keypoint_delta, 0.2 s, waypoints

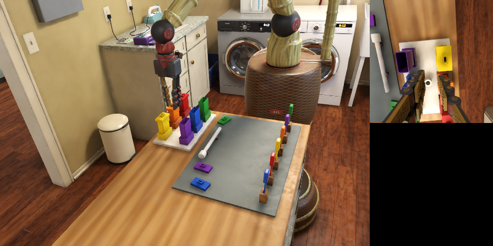R -104 544 1042, 0 100 1, -87 -1 49, 26. Base. Camera 708, -5 53 85, 100 10 0

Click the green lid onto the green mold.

R560501520498501498502501503 B500500500
